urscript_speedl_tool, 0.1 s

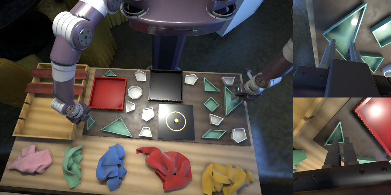R -330 756 168, 1 100 0, 61 -1 79, 13. L 452 762 269, 0 100 1, -99 0 13, 31. Base. Camera 1645, -3 94 34, 100 3 0

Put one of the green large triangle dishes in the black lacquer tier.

speedl(in_tool([0.000, 0.000, 0.000, 0.00, 0.00, 0.00]), a=5) # right
rq_move(219) # right
speedl(in_tool([0.009, -0.002, 0.131, 0.00, 0.00, 0.00]), a=5) # left
rq_move(171) # left
set_base([0.000, 0.000, 0.00])
